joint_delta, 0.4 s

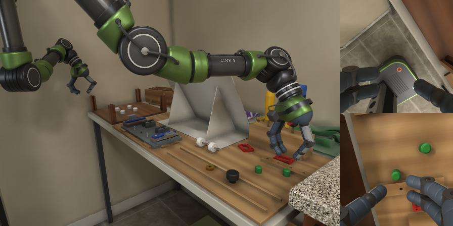R joints 20 31 56 -39 -76 -102, 613 -489 83, 1 0 -100, 4 100 0, 25, tips 0 -22 146, 12 21 147, -12 21 147. L joints 52 -8 121 43 -110 103, 327 422 159, 0 0 -100, 75 -66 0, 40, tips 0 29 129, 12 -28 131, -12 -28 131. Torso joints 739. Base. Camera 44 -775 366, 54 80 -28, 82 -57 -5

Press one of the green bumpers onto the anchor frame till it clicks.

R508474502532627353501t500500500i500500500m500500500 L499500499500500500499t500500500i500500500m500500500 B500500500
